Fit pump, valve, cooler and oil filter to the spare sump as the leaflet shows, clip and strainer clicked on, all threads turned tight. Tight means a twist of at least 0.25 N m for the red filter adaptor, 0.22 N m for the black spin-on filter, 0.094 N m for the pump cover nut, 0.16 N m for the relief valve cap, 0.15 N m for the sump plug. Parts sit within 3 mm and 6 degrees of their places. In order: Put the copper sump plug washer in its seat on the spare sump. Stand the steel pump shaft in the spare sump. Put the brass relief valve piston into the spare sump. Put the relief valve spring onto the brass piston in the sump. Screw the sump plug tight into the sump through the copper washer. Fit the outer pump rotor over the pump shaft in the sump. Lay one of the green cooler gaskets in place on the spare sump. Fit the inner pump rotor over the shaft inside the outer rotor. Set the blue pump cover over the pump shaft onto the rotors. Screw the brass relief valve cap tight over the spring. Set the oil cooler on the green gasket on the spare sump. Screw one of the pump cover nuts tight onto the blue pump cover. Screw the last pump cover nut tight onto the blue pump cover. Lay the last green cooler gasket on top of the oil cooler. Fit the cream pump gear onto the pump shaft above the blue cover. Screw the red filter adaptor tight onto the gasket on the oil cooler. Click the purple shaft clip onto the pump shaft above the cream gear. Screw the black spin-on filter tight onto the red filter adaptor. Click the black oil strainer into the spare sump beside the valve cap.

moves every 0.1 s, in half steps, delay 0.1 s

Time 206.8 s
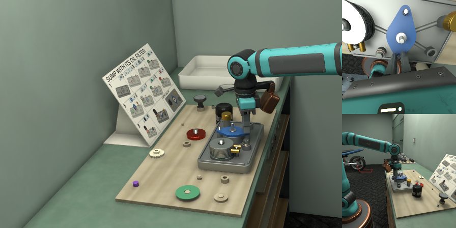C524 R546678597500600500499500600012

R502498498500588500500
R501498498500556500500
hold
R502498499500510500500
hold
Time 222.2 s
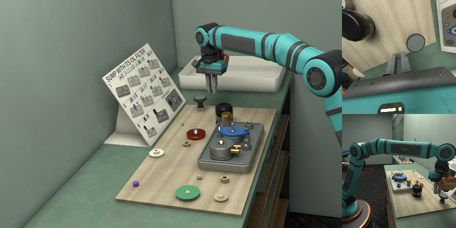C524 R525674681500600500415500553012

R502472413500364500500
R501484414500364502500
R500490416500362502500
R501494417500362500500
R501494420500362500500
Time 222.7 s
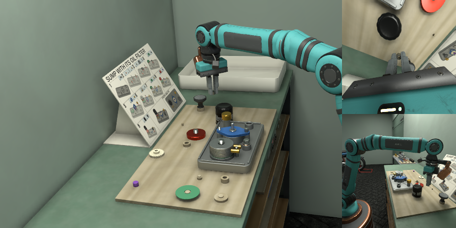C524 R525669665500600500406500467012

R500494421500362500500
R501496422500362500500
R501496422500362500500
R501498422500364500500
R500496422500364500500
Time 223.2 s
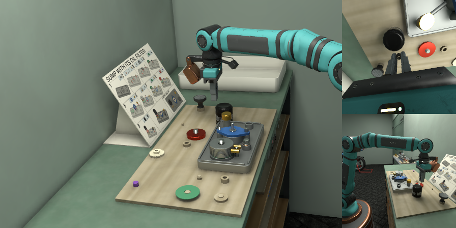C524 R525669649500600501478501402012

R502498423498364500500
R500496420498362500500
R501498418498362500500
R501496415500362500500
R501496413500362500500
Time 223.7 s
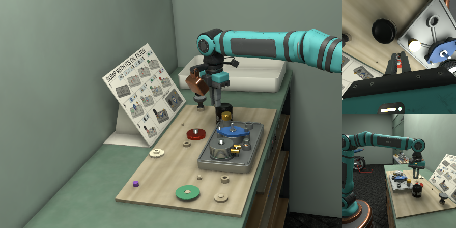C524 R525669634500600500564500423012

R500496409500364500500
R500498408500366500500
R500498406500374500500
R500498407500384500500
R502498414500400500500
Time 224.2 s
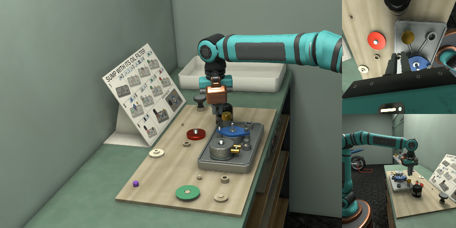C524 R524669617500600501600500501012

R501504422500418498500
R501512443500442500500
R500522462498462499500
R502520481
R502512492500490500500
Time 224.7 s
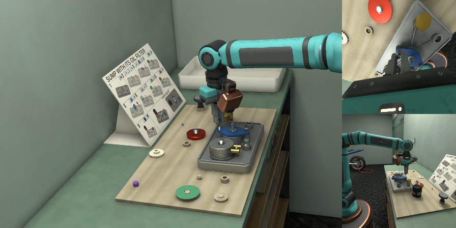C524 R524671605500600500589500546012

R502504496
hold
R501498498500500500500
hold
hold
hold
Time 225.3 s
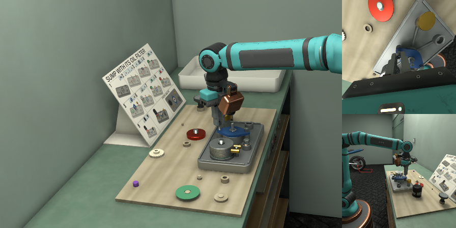C524 R524673605500600500588500548012

hold
R503500499
R503502499
R503506499
R502510496
R502512496
R502512496
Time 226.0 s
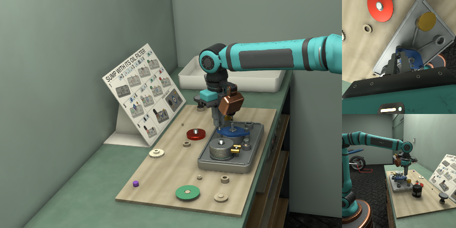C524 R524674605500600500588500548012

R501512498
R501510498
R501508498
hold
hold
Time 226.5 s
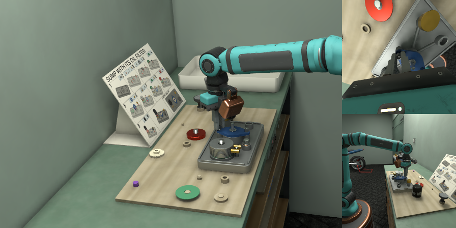C524 R524676605500600500588500548012

R501502498502544501500
R501502498502590501500
R501502498502628501500
R501502498500646500500
R500502498500652502500
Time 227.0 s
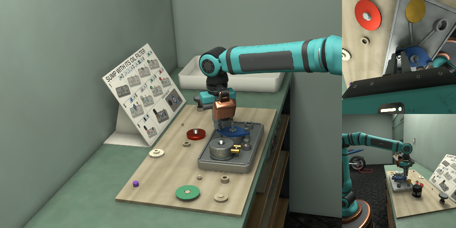C524 R524676605500600500600500507012

R502502498500654502500
R501502498500654502500
R502502499501654502500
R502502499501654502500
R501502499501654501500
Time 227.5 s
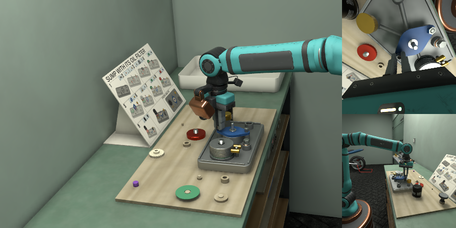C524 R524676605500600500567500426012

R501502498502652501500
R501502498500652500500
R500502498500654502500
R500502500500654502500
R500502500501654502500
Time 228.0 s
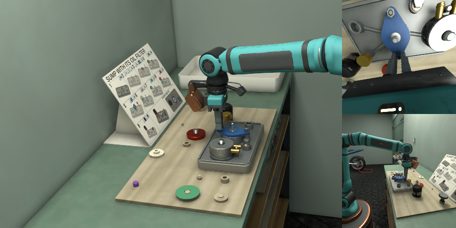C524 R524676605500600500463500407012

R500502500500654500500
R500502500500654500500
R500502500502654501500
R500502500502654501500
R500502500502654501500
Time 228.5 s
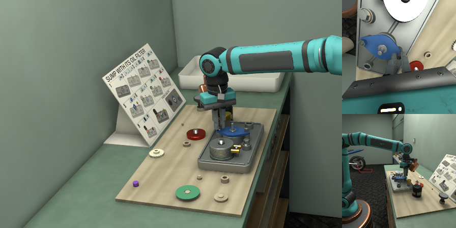C524 R524676604500600500402500482012

R500502500500654500500
R502502500500654500500
R502502499500654500500
R502502499500654500500
R501502499500654500500
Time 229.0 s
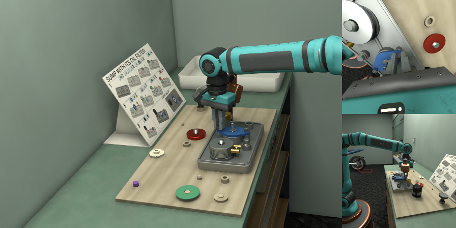C524 R524676604500600500433500574012

R501502498500654500500
R503502499500654500500
R502502498500646500500
R502502500500608500500
R502502500500564500500
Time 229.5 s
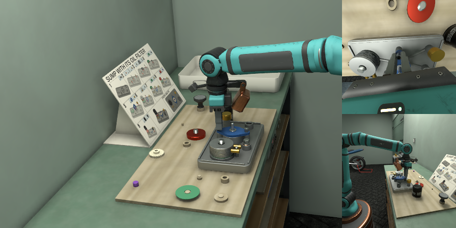C524 R524676605500600500517500598012

hold
hold
hold
hold
R502498499
hold
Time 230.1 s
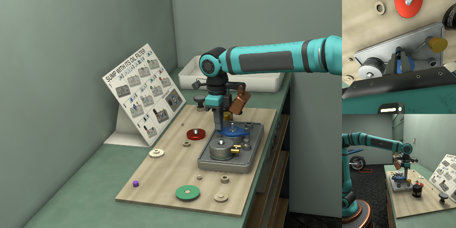C524 R524676605500600500544500590012

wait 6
R502498499500492500511
R502500499500456500500
R502502499500412500500
R501500497500376500500
R501498498500358500500
R502498498502352500500
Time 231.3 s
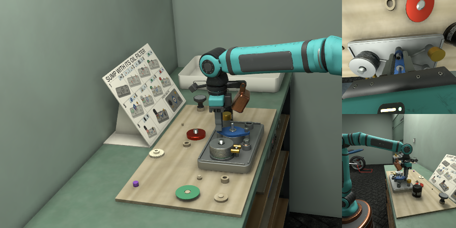C524 R524677605500600500511500599023

R502498498502350500500
R501498496500348500500
R502496496500348500500
R501496498500348500500
R502496499500348500500
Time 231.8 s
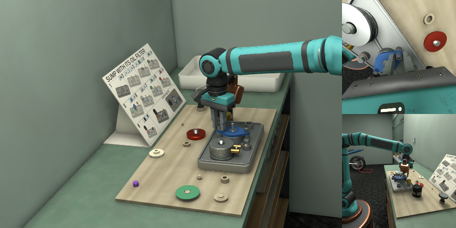C524 R524677605500600500429500571023

R502498499500350500500
R501498498500350500500
R502498498500348502500
R502496496500348502500
R501496496500348500500
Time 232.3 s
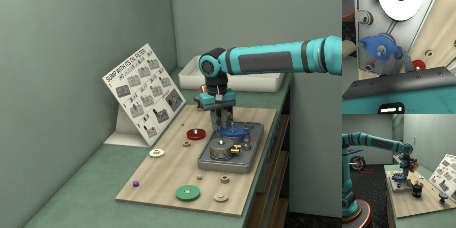C524 R524677605500600500405500469023

R501498498500348500500
R501498499500348500500
R502498499500348500500
R502496499500350500500
R501496498500350500500
